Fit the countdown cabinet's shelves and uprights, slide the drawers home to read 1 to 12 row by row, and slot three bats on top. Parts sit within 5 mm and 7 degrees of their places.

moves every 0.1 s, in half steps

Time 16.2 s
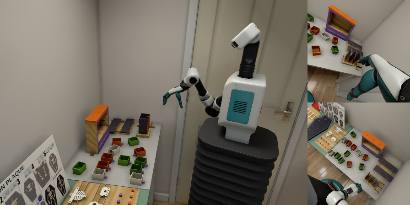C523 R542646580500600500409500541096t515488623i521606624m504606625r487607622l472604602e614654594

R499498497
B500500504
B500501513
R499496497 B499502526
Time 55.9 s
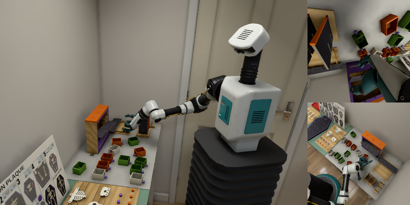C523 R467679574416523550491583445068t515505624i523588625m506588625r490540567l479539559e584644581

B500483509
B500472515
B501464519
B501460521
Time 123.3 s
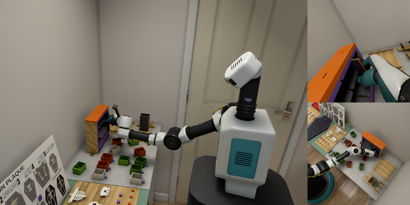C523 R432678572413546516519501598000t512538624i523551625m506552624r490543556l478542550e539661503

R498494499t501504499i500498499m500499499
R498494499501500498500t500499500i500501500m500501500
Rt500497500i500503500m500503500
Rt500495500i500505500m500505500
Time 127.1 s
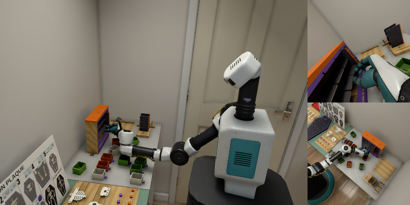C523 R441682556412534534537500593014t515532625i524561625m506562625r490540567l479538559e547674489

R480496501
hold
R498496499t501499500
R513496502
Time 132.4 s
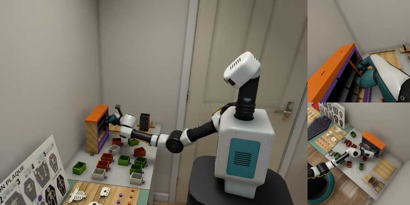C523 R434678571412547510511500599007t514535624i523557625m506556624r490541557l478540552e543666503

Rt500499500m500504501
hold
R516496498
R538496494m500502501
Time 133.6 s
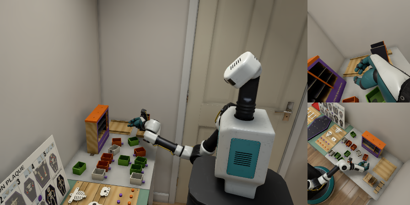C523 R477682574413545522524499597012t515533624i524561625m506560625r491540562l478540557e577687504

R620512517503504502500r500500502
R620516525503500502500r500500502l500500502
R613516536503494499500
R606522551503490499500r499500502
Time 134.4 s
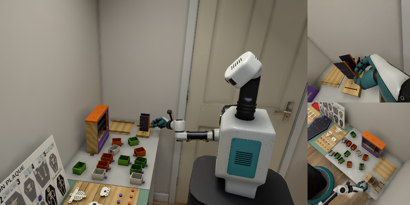C523 R513692594412546512513499599012t515533624i524561625m506560625r490540566l478540559e625668534

R490520527
R487508508
hold
hold
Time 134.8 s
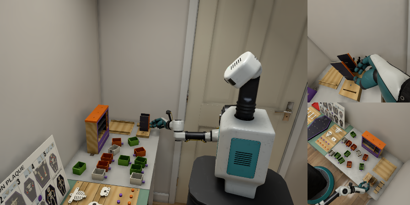C523 R511695597412546511512500599012t515533624i524561625m506560625r490540566l478540559e623670533

R501496498498500499500
hold
hold
R486500500
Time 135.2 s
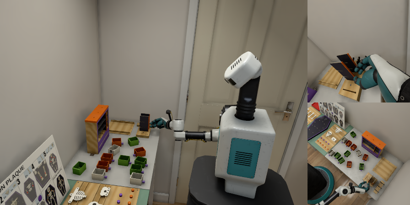C523 R511695597412547510512500599012t515533624i524561625m506560625r490540566l478540559e623670534

R469502503
R459502504
R463502502
R477500502
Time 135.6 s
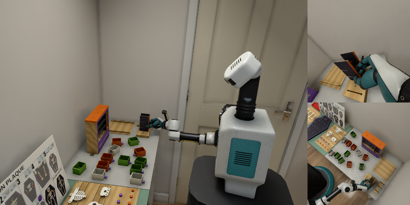C523 R504696598412547510511500599012t515533624i524561625m506560625r490540566l478540559e614675530

R493500500
hold
hold
hold
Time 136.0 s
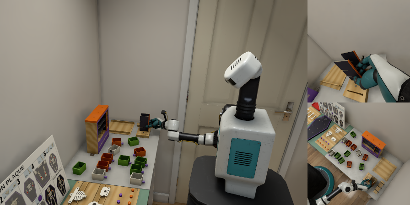C523 R503696598412547510512500599012t515533624i524561625m506560625r490540566l478540559e613676529

R499496497t500503500i500496500m500496500
hold
Ri500495500
Rt500502500i500495500m500496500
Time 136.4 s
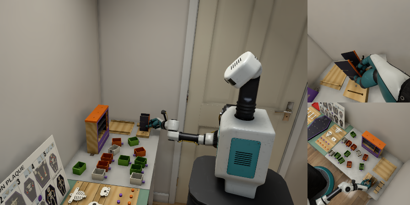C523 R503696598412547510512500599005t515536624i524556625m506557625r490540566l478540559e613676529

Rt500502501i500495500m500496501
Rt500502501i500495500
Rt500503500m500496500
Ri499499499m500499499
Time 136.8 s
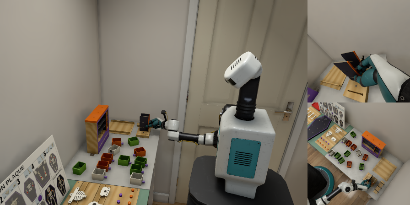C523 R503696598412547510512500599001t515537625i525552626m506553626r490540566l478540559e613676529

Rt501508497i498497498m500497498r500500499l501500499
Rt501512496i498495498m500495497r500500497l501500497
R501484498t501512496m500494497
R501462498i499493498r500500497
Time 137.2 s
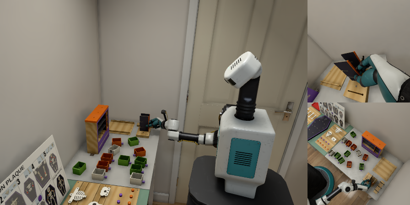C523 R503695598412547510512501599000t515539624i524552626m506553625r490540563l479540557e613676530

R494440487t501512496m499494497r500500497l501500498
R482430469500496500500l501501498
R463438444498492499500r500500497l500500498
R444458425499490497500r500500497l500500498
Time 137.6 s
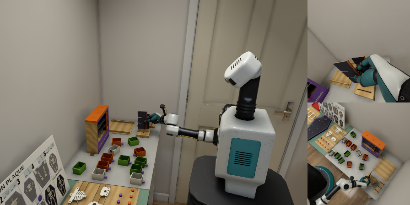C523 R499683591412547507508501600000t515539624i524552625m506553625r491540560l479540554e613674532

R432478414498486496500
R423486413497482498500r499501498l500501498
R416484420498480499500
R410486429498478499500
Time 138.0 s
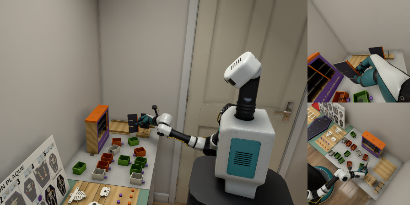C523 R483681574413549496497502600000t515539624i524552626m506553625r490541558l479541552e598683520

R403486440500476500500r500501499l500501499
R398486452501474503500
R396488462502474504500
R399488472504478505500r500501499l500500499
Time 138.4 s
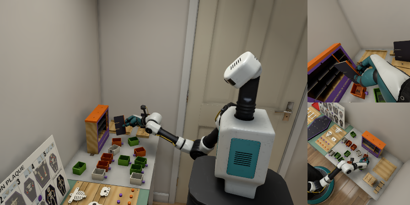C523 R463679564414548481480502598000t515539624i524552626m506553625r490542557l478542552e578684512

R412490480502484504500
R432492491503490502500
R458494498502496501500
hold
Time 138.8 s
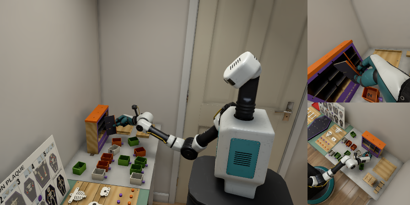C523 R450678562415546477473500596000t515539624i524552626m506553625r490542556l478542551e565680509

hold
hold
hold
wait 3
R501498498
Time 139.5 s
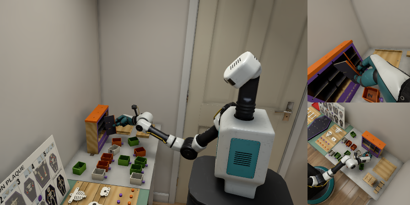C523 R451678563415546477474500596000t515539624i524552626m506553625r490542556l478542551e565680509

hold
hold
hold
R494494498497500512500
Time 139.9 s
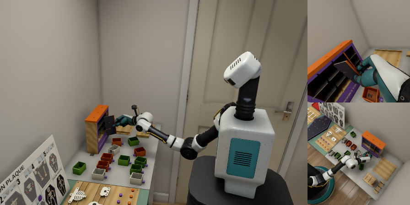C523 R451678563414546477474500597000t515539624i524552626m506553625r490542556l478542551e565679509

R488494499493500522500
R488498499492500519500
R491496499
R494494498
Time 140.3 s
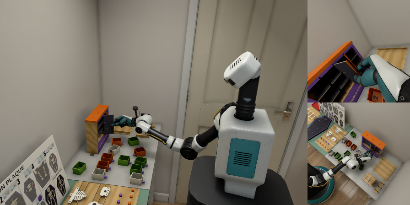C523 R448678563410536475474501596000t515539624i524552626m506553625r490542556l478542551e564680509

R496494499
R497496501
R499496502
R500496500500506500500
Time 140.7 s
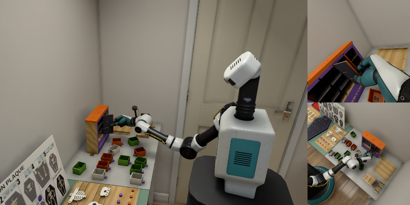C523 R447678564410536475474501597000t515539624i524552625m506553625r490542556l478542551e564679509

R502496497500512500500
R502496489500516500500
R503496485500518500500t503513495m500495498r500501500
R501496484500520500500
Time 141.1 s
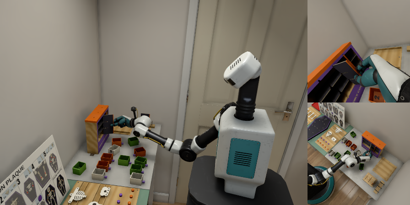C523 R447678562408536485485502599000t515539624i524552625m506553625r490543556l478542551e562680505

R501496484502520501500
R500498486502520501500
R500498486500520500500
R498496484500518500500
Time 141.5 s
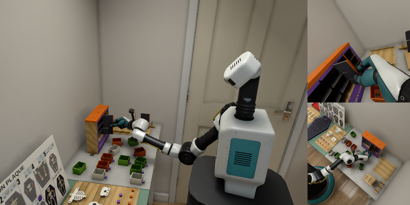C523 R447678561407536498498501600000t515539624i524552626m506553626r490543556l478542551e561681500

R497496486500518500500
R496496488500516500500
R494496487500516500500t502512496i498493497m500494497
R494496487500516500500
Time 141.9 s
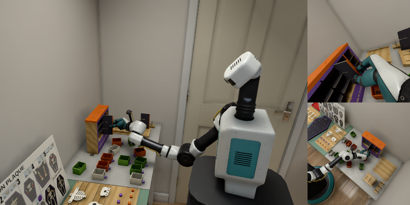C523 R447678559407537508509501600000t515539624i524552625m506553625r490543556l478542551e558681495

R494496487500516500500
R493496488500514500500
R492496490500510500500
hold
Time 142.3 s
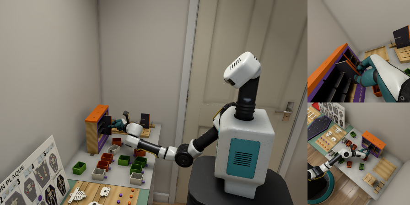C523 R445678557409537516518501598000t515539624i524552625m507553625r490543556l478542551e555679492

hold
R502496497
hold
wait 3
R501496496
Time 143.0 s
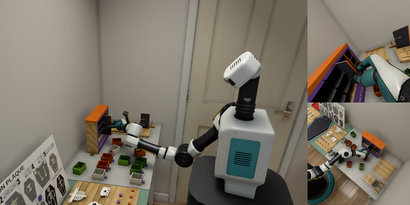C523 R445678557409537516518501598000t515539624i524552625m507553625r490543556l478542551e555679492

hold
hold
hold
R486496500
R470496502501500498500
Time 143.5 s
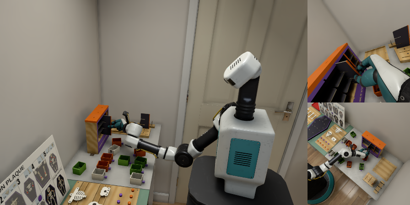C523 R444678557409537516518501598000t515539624i524552625m507553625r490543556l478542551e554679492

R459496504
R460496502
R467496502
R476494501
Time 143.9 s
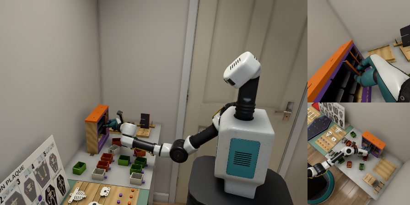C523 R436678558409538517518501598000t515539624i524552625m507553625r490543556l478542551e547673494

R483496501
R486496500
R491494499
hold
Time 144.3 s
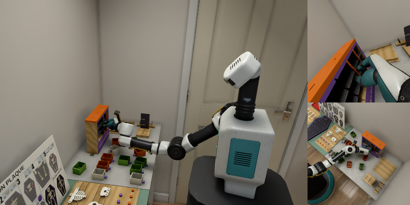C523 R433678559409538517518501598000t515539624i524552625m507552625r490543556l478542551e545670495

hold
R499496497
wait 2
Rt502506498i499497499m499497499
Rt500499500i500499500m500499500
Rt500498500i500502500m500502500
Rt500496500i500504500m501504500
Rt500494500i502512501m500509500r500499502l500499501
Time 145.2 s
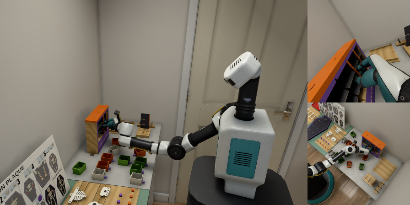C523 R433678559409538516518501598003t515536624i524553625m507554625r490543556l478542551e544670495

Rt500494500i500509500r500500504l501497503
Rt500498500i499505500m499505500r500498506l501498505
Rr500499503
R517496497r500497504
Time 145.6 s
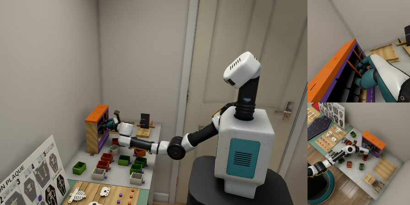C523 R433678559409538516518501598015t515532624i524562626m506562625r490541561l479539555e544670495

R538496494r500498503l500501503
R564500497m500499500
R587500507498504499500r500500502l500500503
R601506521498508499500
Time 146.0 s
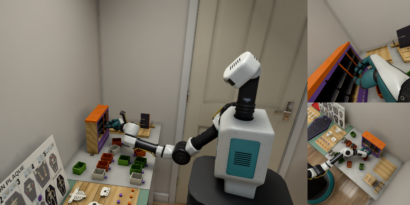C523 R444678559409538517519501598014t515532624i524561626m506561625r490539564l478540558e553678493

R603508537500512500500r500501501
R605514548500512500500r500501501
R602514553502512501500
R603514551503508499500
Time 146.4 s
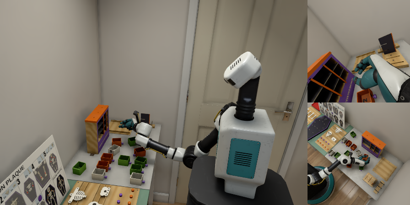C523 R464681568411538523526502597014t515532624i524561626m506561625r490540566l478539559e569685498

R604514552503506499500
R604512552504502498500
R603514554504500498500
R602514556502496497500
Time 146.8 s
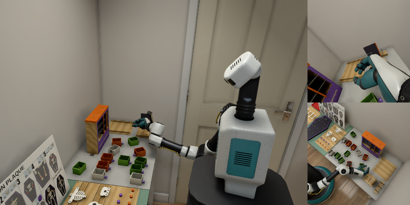C523 R484685580411538526528499596014t515532624i524561626m506561625r490540566l478539559e589688509

R602514556501494496500
R600512559499490494500
R597514564500488493500
R588516573498486492500
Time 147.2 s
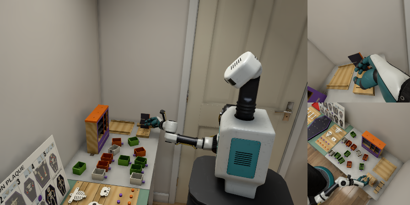C523 R504688592411542520522498598014t515532624i524561626m506561625r490540566l478539559e613679526

R574520580497484491500
R545522573496486492500
R509522552496490495500
R488518526
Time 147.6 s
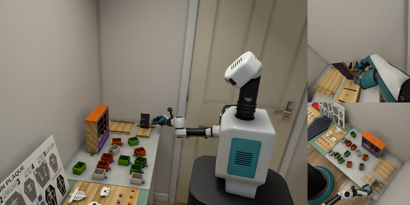C523 R513693606412546511512500599014t515532624i524561626m506561625r490540566l478539559e622666538

R487508508
hold
hold
hold
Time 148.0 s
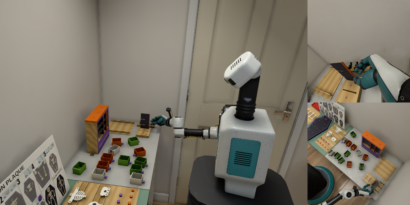C523 R512695607412547510512500599014t515532624i524561626m506561625r490540566l478539559e620668537

R486498500
R472500503
R463502502500498500500
R467502502
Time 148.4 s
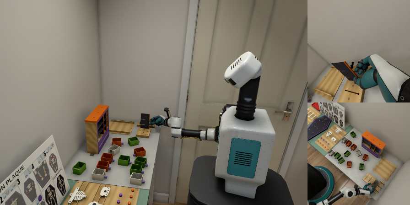C523 R508695608412547510512500599014t515532624i524561626m506561625r490540566l478539559e614671535

R478500500
hold
hold
hold
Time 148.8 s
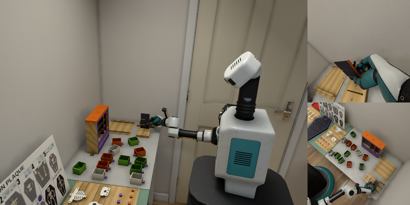C523 R505696608412547510511500599014t515532624i524561626m506561625r490540566l478539559e611673533

Rt500504500i500494500m500495500
hold
Rt500504500i500494499m500495500
Rt500504500i500493499m500495500
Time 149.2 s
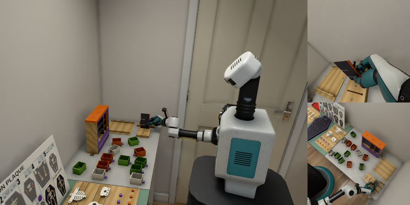C523 R505696608412547510511500599005t515536624i524556626m506556625r490540566l478539559e611673533

Rt500504500m500495500
Rt500504500i500496500m500495500
R501484498t500503499i499500500m500499499
R499460497t501508497i499498499m500498498r500500498l501500499
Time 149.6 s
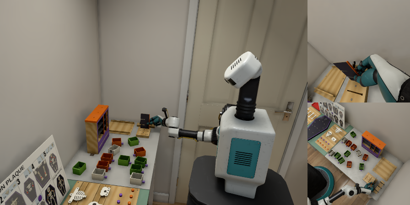C523 R505695608412547510511500599000t515537625i524552626m506553626r490540566l478539559e611673534

R489438488t501513495i498496497m500496496r500500497l501500497
R475430469498498499500i498494498m499495497
R454440446498494499500i498493497m499493497r500500497
R437462425498490499500r500500497l500500498
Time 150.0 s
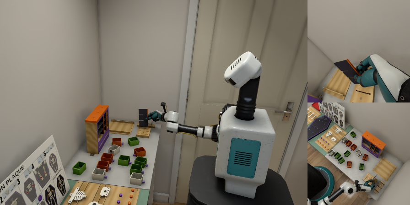C523 R500684603412547508510501600000t515539624i523553625m506553625r491540563l479539557e611671536

R424482412497488498500l500500498
R421488409497488498500m500494497r500500497l500501498
R419488408498486499500
R421488409500484500500i499494498r499500497l500501498
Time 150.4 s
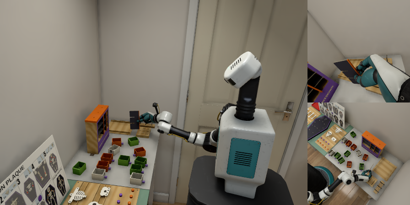C523 R485681585412548500502503600000t515539624i523552625m506552625r491540560l479540554e596680525

R421488409500482500500
R423488410500480500500
R422488408500478500500r500501499l500501498
R423488410502478501500
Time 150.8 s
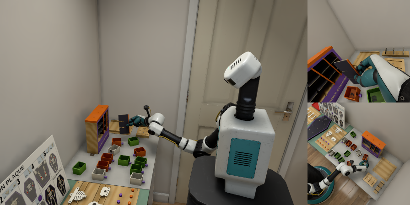C523 R470680567413548489489503599000t515539624i524552625m506552625r490540558l478541552e581685512

R422488415502478504500
R423490425504480505500r500501499
R428492443502484504500
R438492466502490501500
